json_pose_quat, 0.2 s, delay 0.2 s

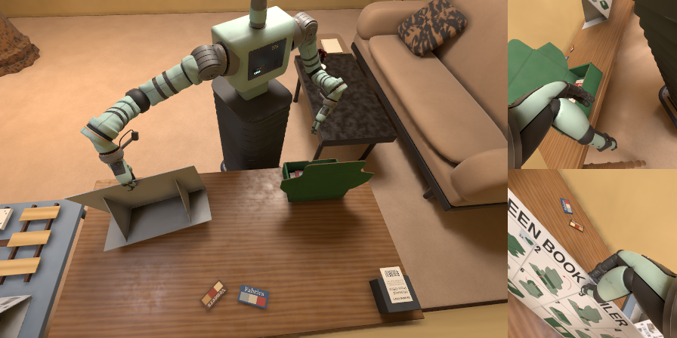R 231 -669 1071, -18 6 -98, 94 -28 -19, 0, tips 13 34 104, 18 42 104, 4 43 104. L 307 168 903, 1 0 -100, -40 92 0, 67, tips 13 1 105, 18 -79 106, 4 -79 105. Base. Camera 779 -574 1769, -43 33 -84, 58 81 2
{"right": {"position": [0.231, -0.669, 1.071], "rotation": [0.078, -0.797, -0.596, 0.057], "gripper": 0.000, "thumb": [0.013, 0.034, 0.104], "index": [0.018, 0.042, 0.104], "middle": [0.004, 0.043, 0.104]}, "left": {"position": [0.307, 0.168, 0.903], "rotation": [0.003, -0.202, 0.979, 0.000], "gripper": 0.067, "thumb": [0.013, 0.001, 0.105], "index": [0.018, -0.079, 0.106], "middle": [0.004, -0.079, 0.105]}, "base": [0.000, 0.000, 0.000]}

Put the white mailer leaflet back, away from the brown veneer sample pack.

{"right": {"position": [0.242, -0.672, 1.050], "rotation": [0.073, -0.792, -0.601, 0.077], "thumb": [0.019, 0.069, 0.081], "index": [0.015, 0.020, 0.090], "middle": [0.004, 0.029, 0.095]}, "left": {"index": [0.018, -0.079, 0.105]}}
